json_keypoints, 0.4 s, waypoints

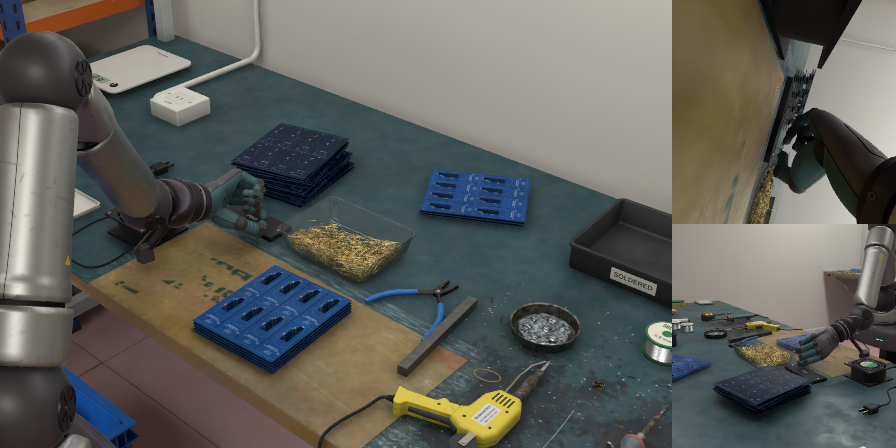R 621 203 23, 64 -60 -49, 69 72 2, 4, tips 17 33 106, 18 61 108, 6 44 74, -10 41 66, -21 39 59. Base. Camera -263 -746 821, 63 57 -53, 67 -74 -1
{"arm": {"points": [544.3, 275.3, 81.0, 612.2, 194.6, 22.5, 629.0, 212.0, 22.9], "thumb": [17.1, 33.2, 106.2], "index": [18.0, 60.9, 108.0], "middle": [6.4, 43.8, 74.0], "ring": [-9.8, 40.8, 65.8], "little": [-21.0, 39.1, 59.5]}, "base": [0.0, 0.0, 0.000]}

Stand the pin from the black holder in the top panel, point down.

{"arm": {"points": [554.1, 278.4, 94.3, 610.3, 194.7, 28.0, 629.1, 210.5, 28.6], "thumb": [17.2, 32.8, 106.7], "index": [17.8, 60.8, 107.9], "middle": [6.4, 43.9, 74.5], "ring": [-9.9, 40.8, 65.4], "little": [-20.7, 39.1, 59.6]}, "base": [-0.2, 0.0, 0.000]}
